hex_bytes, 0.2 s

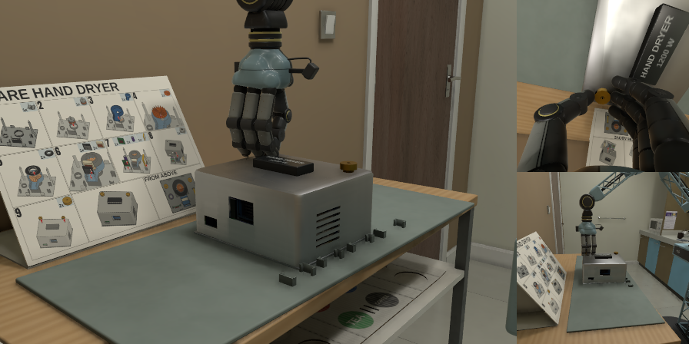R 13 190 1003, 0 100 0, -54 0 -84, 26, tips 0 -26 175, 30 23 177, 0 23 178, -30 22 178. Camera 339, 0 24 97, 100 1 0

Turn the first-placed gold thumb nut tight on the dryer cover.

8037FB80B800800800EEB80084E7E98007F07F98007DE7EB8007E97F9
